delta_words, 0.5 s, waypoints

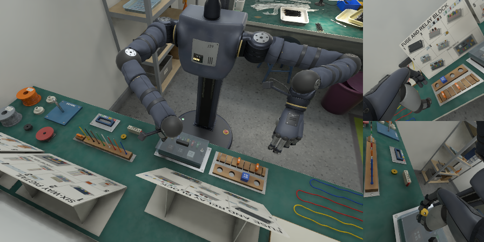R -94 706 465, -1 100 -1, -38 0 93, 12, tips 17 33 123, 23 54 123, 6 65 125, -10 41 57, -22 41 51. L 319 586 360, 0 100 0, 37 0 93, 34, tips 15 -22 124, 24 -71 126, 6 -71 125, -10 -41 66, -21 -39 59. Base. Camera 796, -1 79 62, 100 2 0

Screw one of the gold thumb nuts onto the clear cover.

R right 6 up 1 away 4 cw 2 tipright 1 open 8t487494500i500503501m500503500r500499501l500500500 L right 1 up 1 away 2 tipaway 0 open 1t500500500i500500500m500500500r500500499l500500499 B500500499
